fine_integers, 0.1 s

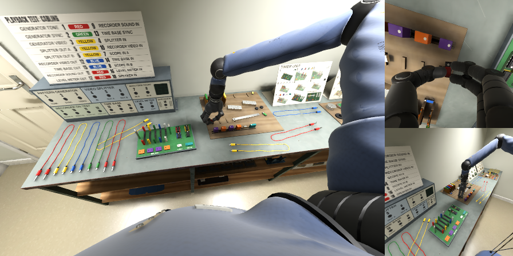R 673 -208 66, 0 0 -100, -22 98 0, 6, tips 0 -16 160, 15 12 160, -15 12 160. Base. Head -7 52. Camera 132 -15 712, 61 -7 -79, -12 -99 0
67274,-20792,6611,3442,-31225,72,625,0,-1627,15956,1517,1248,16019,-1517,1248,16019,0,0,0,-1218,9034

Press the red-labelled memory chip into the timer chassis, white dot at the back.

67197,-18778,7234,7957,-30385,46,0,0,-247,15095,1517,157,15421,-1517,157,15421,-1,-23,3,-1219,9031
